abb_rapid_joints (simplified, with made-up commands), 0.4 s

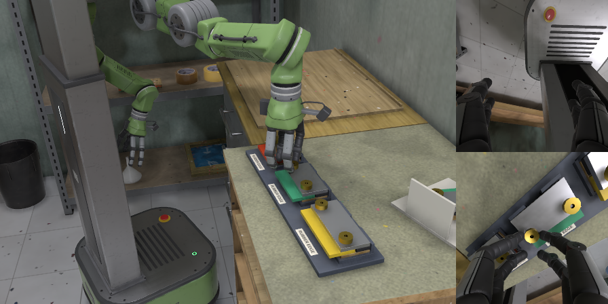R joints 84 0 76 24 137 124 -162, 130 -675 924, 0 0 -100, -82 -57 0, 22, tips 18 -19 147, 18 19 147, -18 16 146, -18 -16 146. L joints -6 -20 -12 79 158 85 -110, 59 189 552, -42 0 -91, 0 -100 0, 126, tips 18 74 147, 18 -74 147, -18 -74 147, -18 74 147. Torso joints 749. Base. Camera -415 -1376 1465, 43 75 -50, 85 -53 -5
T_ROB_R: MoveAbsJ [84.0,0.3,75.5,23.8,136.8,124.0,-162.1], v10, fine, tool0;
T_ROB_R: g_MoveTo 21.6;
T_ROB_R: Set_thumb [18.2,-18.7,146.8];
T_ROB_R: Set_index [18.4,18.9,147.2];
T_ROB_R: Set_middle [-18.4,16.3,146.5];
T_ROB_R: Set_ring [-18.4,-15.9,146.4];
T_ROB_L: MoveAbsJ [-5.7,-19.7,-11.9,78.5,157.8,85.2,-110.3], v10, fine, tool0;
T_ROB_L: g_MoveTo 126.1;
T_ROB_L: Set_thumb [18.4,74.0,146.6];
T_ROB_L: Set_index [18.4,-74.1,146.5];
T_ROB_L: Set_middle [-18.4,-74.1,146.5];
T_ROB_L: Set_ring [-18.4,74.1,146.5];
Set_torso [748.8];
Set_base [0.0,0.0,0.0];

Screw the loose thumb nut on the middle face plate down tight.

T_ROB_R: MoveAbsJ [82.8,0.5,71.0,30.4,134.6,127.8,-128.6], v80, fine, tool0;
T_ROB_R: g_MoveTo 3.5;
T_ROB_R: Set_thumb [18.2,-10.5,143.9];
T_ROB_R: Set_index [18.4,6.6,143.4];
T_ROB_R: Set_middle [-18.4,6.3,143.2];
T_ROB_R: Set_ring [-18.4,-6.0,143.0];
Set_base [0.0,0.1,0.0];
